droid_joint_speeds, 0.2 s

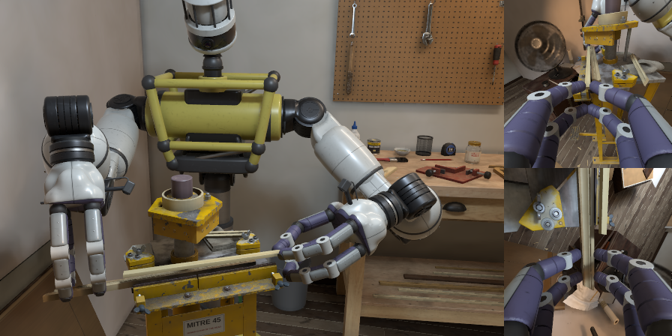R joints 68 -5 -16 67 18 -107 -1, 981 -105 13, 40 18 -90, 82 36 44, 24, tips 30 -26 234, 29 24 234, -29 25 234, -29 -25 234. L joints 37 40 -15 97 -84 66 -138, 833 290 6, 43 -84 -32, -90 -41 -12, 6, tips 30 15 234, 29 -17 234, -29 -9 233, -29 10 233. Torso joints 582. Camera 1722 278 476, -96 -8 -28, -8 100 1

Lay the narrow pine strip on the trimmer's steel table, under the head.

[0.00, 0.00, 0.00, -0.01, 0.00, 0.00, 0.00, 0.95, 0.000, 0.000, 0.000, 0.000, 0.000, 0.000, 0.000, 0.000, 0.000, 0.000, 0.000, 0.000, -0.16, 0.09, 0.02, 0.33, -0.10, -0.10, 0.21, 1.00, 0.000, 0.000, 0.000, 0.000, 0.000, 0.000, 0.000, 0.000, 0.000, 0.000, 0.000, 0.000, 0.000]
